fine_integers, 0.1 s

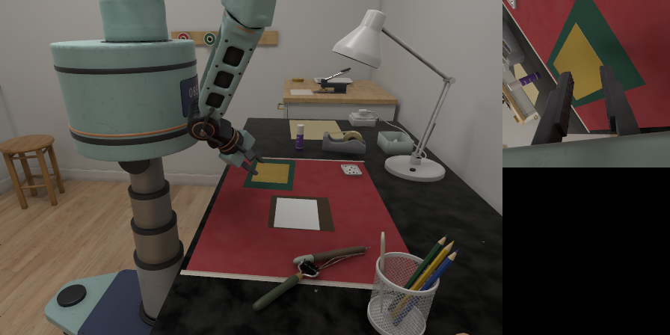R 343 -26 55, 52 46 -72, -43 -59 -69, 28. Camera 412 -828 418, -11 91 -41, 99 11 -1
34347,-2560,5457,-22863,8189,-4798,2770

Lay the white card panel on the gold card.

38127,-4240,6458,-25034,8831,-5198,2767
